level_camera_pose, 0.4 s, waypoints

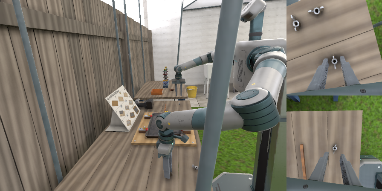R 321 482 1666, 0 100 0, 94 0 -33, 34. L 73 569 681, 1 100 0, -38 0 -93, 35. Base. Camera 1372, -2 27 96, 100 8 0
R580621666500600500594500467034 L518642420501600500462500407035 B500500500

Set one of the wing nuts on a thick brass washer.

L518645420500600500462500407010
